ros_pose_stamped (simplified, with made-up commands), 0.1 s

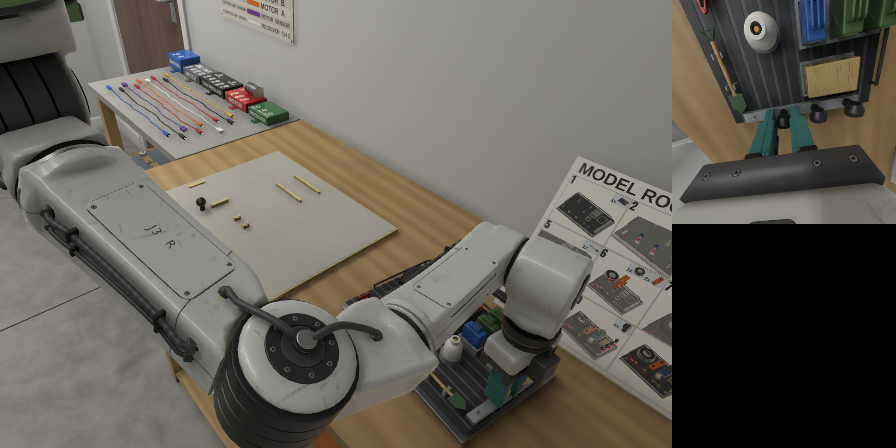R 730 -409 55, 0 0 -100, 99 -15 0, 21. Base. Camera 269 -532 649, 55 58 -60, 74 -67 3
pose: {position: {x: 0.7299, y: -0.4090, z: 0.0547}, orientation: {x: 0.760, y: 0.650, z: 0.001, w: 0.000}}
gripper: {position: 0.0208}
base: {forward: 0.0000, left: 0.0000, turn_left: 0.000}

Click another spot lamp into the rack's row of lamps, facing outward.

pose: {position: {x: 0.7301, y: -0.4094, z: 0.0543}, orientation: {x: 0.760, y: 0.650, z: 0.002, w: 0.000}}
gripper: {position: 0.0358}
